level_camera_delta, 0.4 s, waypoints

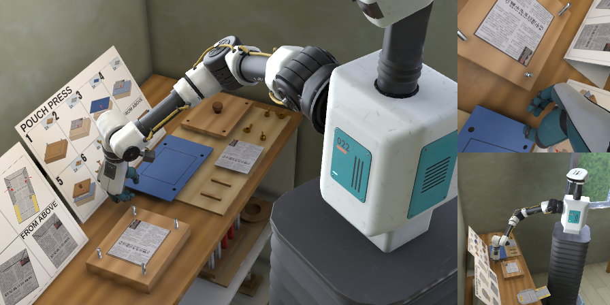R -268 1167 1284, 26 79 56, -48 61 -63, 22, tips 15 29 124, 24 65 126, 6 66 125, -10 40 66, -21 39 60. Base. Camera 2001, -1 63 77, 100 1 0

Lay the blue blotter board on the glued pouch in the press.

R529505509501490486501t500500501i500500500m500501500r500500500l501500500 B500500500
